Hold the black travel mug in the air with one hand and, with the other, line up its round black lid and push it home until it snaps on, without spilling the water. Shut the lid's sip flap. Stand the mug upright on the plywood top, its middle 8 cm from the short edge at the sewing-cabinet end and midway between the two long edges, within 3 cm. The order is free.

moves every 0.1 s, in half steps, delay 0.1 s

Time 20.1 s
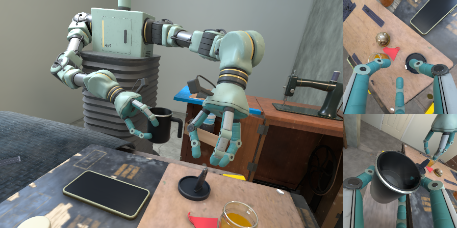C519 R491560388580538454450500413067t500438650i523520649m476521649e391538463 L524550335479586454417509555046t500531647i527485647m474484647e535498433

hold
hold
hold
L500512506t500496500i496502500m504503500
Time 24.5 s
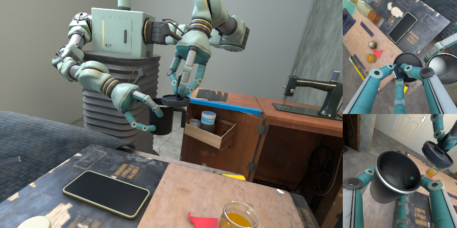C519 R493552385587537468466500406067t500438650i523520649m475521649e396529458 L505526373479586454417510555000t500510646i505496645m495496645e560488456

L459502586
L471506562
L483510539
L489508520
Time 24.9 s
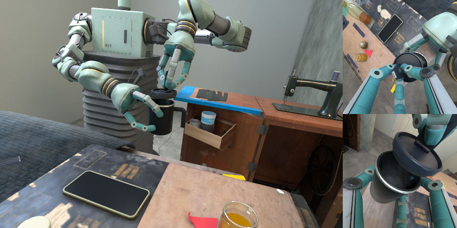C519 R493552385587537468465500406067t500438650i523520649m475521649e396529458 L499526386479586454417510556000t500510646i505496645m495496645e563488460

hold
hold
hold
hold
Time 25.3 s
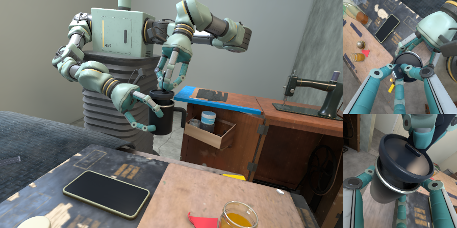C519 R493552385587537468465500406067t500438650i523520649m475521649e396529458 L497528389479586454417509556000t500510646i505496645m495496645e563489460

hold
hold
L499496502
L500496500
hold
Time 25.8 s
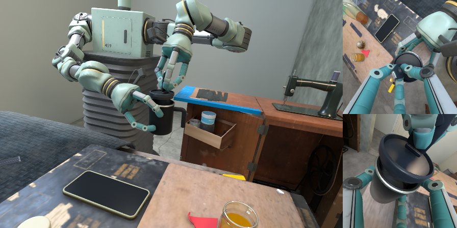C519 R493552385587537468465500406067t500438650i523520649m475521649e396529458 L498528388478586454417509556000t500510646i505496645m495496645e563489460

hold
hold
L500506500503500505500
L501516498505500510500
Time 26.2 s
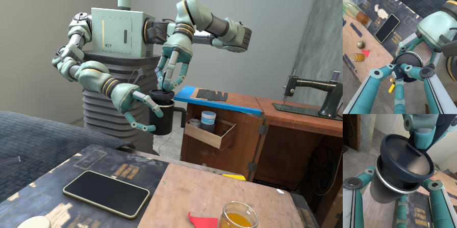C519 R493552385587537468465500406067t500438650i523520649m475521649e396529458 L498528388478586454418509556000t500510646i505496645m495496645e563489460

L503524497
L502524501502500507500
L499518502
L499512504
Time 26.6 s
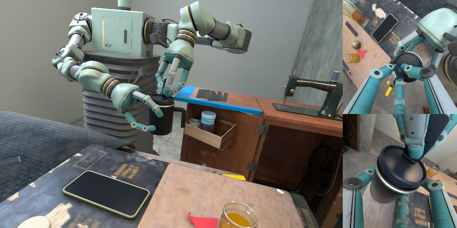C519 R493552385587537468465500406067t500438650i523520649m475521649e396529458 L498533387474586456417503556000t500510646i505496645m495496645e564490461

L499508504
L499510504
L499512504
R499490504 L499514504
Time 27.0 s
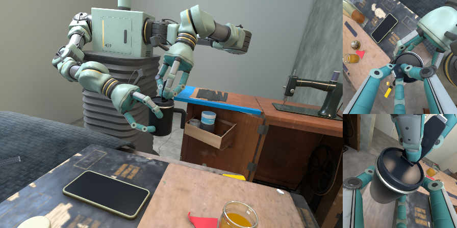C519 R493552385587537468465500406067t500438650i523521649m475521649e396529458 L498534387473586456417503556000t500510646i505496645m496496645e564491462

L499516504
L499516504m530519470
L499514504
hold
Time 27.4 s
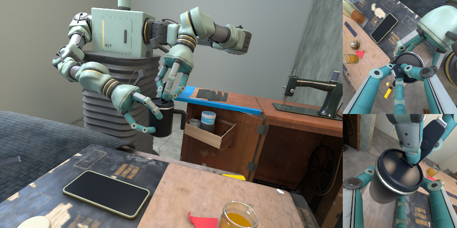C519 R493553385587538468466499406067t500438650i521521649m474520650e396529458 L498535387473585456417503556000t500509646i505496645m496496645e564491462

hold
L500502506t500479487i475515479m524515479
L500494506t500493496i491506494m509506494
L498492506t500501500i501500500m499500500
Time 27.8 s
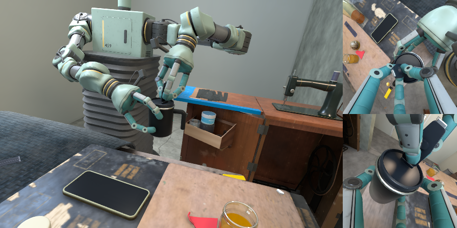C519 R493552385587537468466499406067t500438650i521521648m473520650e396529458 L498535387473585456417503556000t500510646i506496646m496496645e564491462

L498494506t500502500i501499500m498499500
L499496504t500503500i502499500m497499500
L499492504t500503499i502499499m497499499
L501482509500494500500t500513500i511494500m487494501
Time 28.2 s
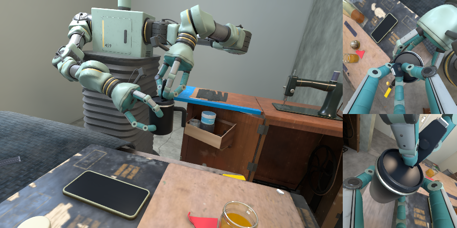C519 R493551385587536468465500406067t500438650i521521648m474520650e396529458 L498534387474586456417503556006t500514646i509495646m493495645e564491462

L505472516500488500500t500514500i513493500m485492501
L517476531502476501500t500509501i512493501
L528488543504464501500
L531500548506460502500
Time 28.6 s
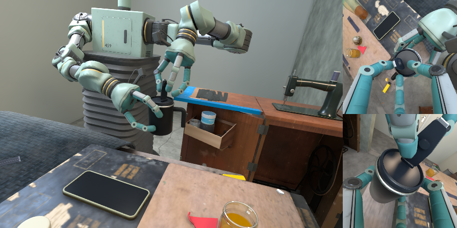C519 R493552385587537468465500406067t500438650i521521648m474520650e396529458 L501531392479586454411502545034t500526647i521488646m479487646e566490464

L528502543504464501500m498500500
L521502532504474501500
L513500523502482501500
L506498515502490501500
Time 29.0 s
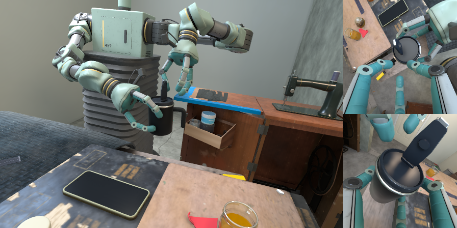C519 R493552385587537468465500406067t500438650i521521648m474520650e396529458 L506532398486587453404500528035t500526647i522487647m478487646e568490469

hold
L499496504500498500500
hold
hold
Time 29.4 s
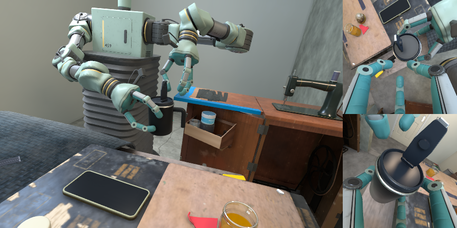C519 R493552385587537468465500406067t500438650i521521648m474520650e396529458 L506532398487587453403500526035t500526647i522487647m477487646e568489469

Lt500511500i510494500m490494500
Lt500523501i512494500m488493500
Lt500527502i511494500
Lt500527500
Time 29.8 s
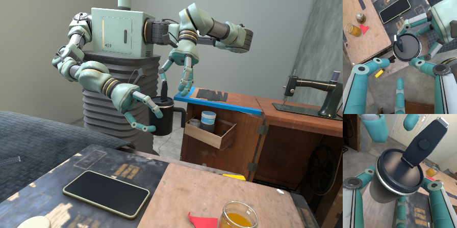C519 R493552385587537468465500406067t500438650i521521648m474520650e396529458 L506532398487587453403500526064t500545648i532482647m468481646e568489469

Lt500521499
Lt500516499
Lt500511499
Lt500509499
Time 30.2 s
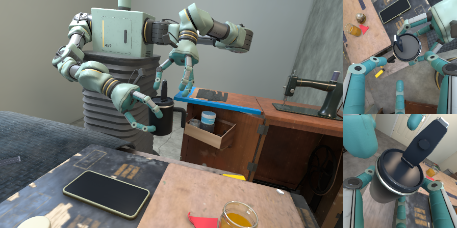C519 R493552385587537468465500406067t500438650i521521648m474520650e396529458 L506532398487587453403500526081t500567647i534480647m466480646e568489469

Lt500508499
Lt500507499
Lt500504500
hold
